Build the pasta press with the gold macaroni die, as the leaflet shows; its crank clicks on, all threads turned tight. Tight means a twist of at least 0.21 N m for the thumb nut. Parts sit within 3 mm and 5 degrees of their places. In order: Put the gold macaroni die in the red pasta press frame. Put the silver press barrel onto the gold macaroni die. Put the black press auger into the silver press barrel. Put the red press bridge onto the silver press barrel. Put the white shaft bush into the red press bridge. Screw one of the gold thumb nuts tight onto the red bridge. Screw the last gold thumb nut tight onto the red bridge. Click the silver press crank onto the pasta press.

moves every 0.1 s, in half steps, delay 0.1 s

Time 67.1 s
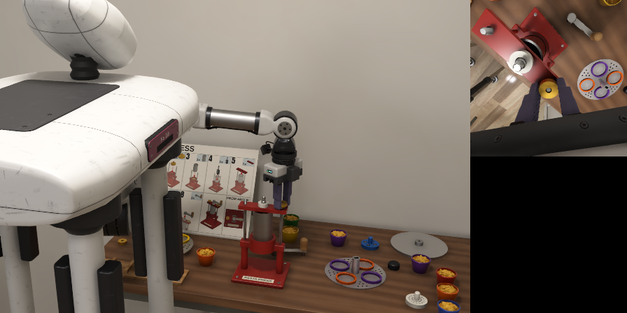C519 R540664615500600500577500564026e450602615

R500500500500616500500
R500500500500616500500e499530508
R500500500500616500500
R500500500500616500500
R500500500500616500500
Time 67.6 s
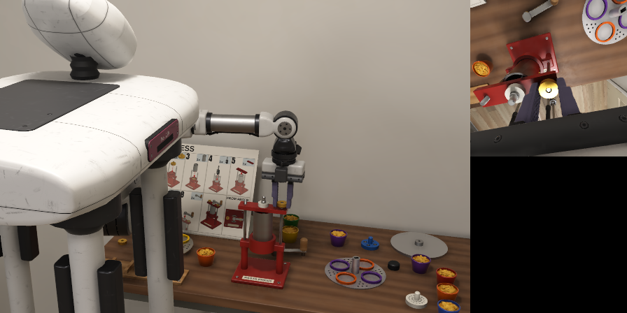C519 R540664615500600500594500465026e450609617

R500500500500616500500
R500500500500616500500
R500500500501616498500
R500500500500616500500
R500498500500616500500
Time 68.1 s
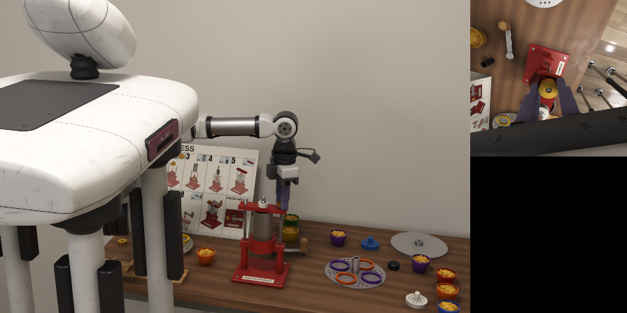C519 R540664615500600500517500401026e450614618

R500498500500616500500
R500498500500616500500
R499498502500616500500
R499498502500616500500
R499498502500616500500
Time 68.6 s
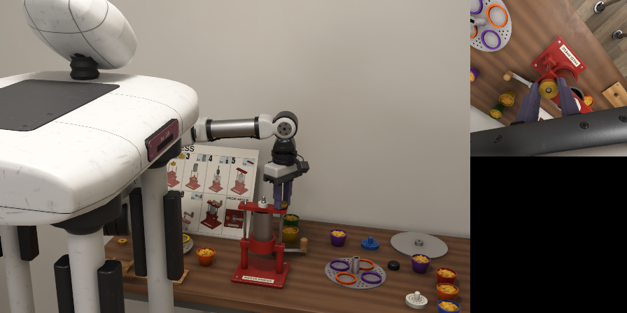C519 R540665615500600500423500436026e451617619

R500498500500616500500
R500498500500616500500e504516502
R500498500500616500500
R499498502500616500500
R499498502500616500500
